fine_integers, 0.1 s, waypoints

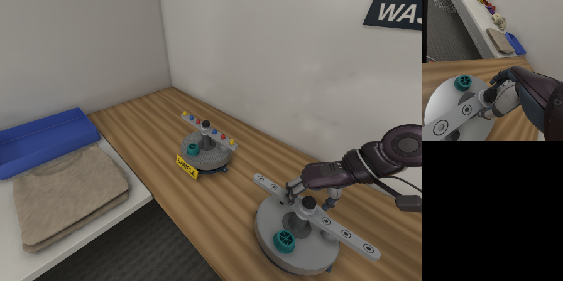R 439 -16 168, 0 0 -100, -26 97 0, 56, tips 13 5 105, 19 74 105, 5 72 105, -8 34 55, -18 33 50. Base. Camera 125 42 538, 66 40 -63, 52 -85 0
43947,-1645,16782,4099,-31122,-33,5571,1272,468,10473,1944,7355,10543,482,7243,10503,-838,3427,5548,-1818,3318,4957,0,0,0

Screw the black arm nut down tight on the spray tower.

43930,-1618,16774,4037,-31147,-39,4441,1272,1028,10473,1942,6675,10543,480,6463,10506,-839,3428,5561,-1818,3327,4926,18,-22,9
